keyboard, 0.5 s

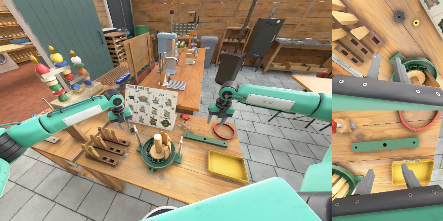R 278 472 422, 0 100 0, 98 0 -18, 60. L -246 515 430, 0 100 1, 93 -1 37, 29. Base. Camera 694, 0 67 74, 100 0 0

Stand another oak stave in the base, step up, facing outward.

L> a65 f13 q38
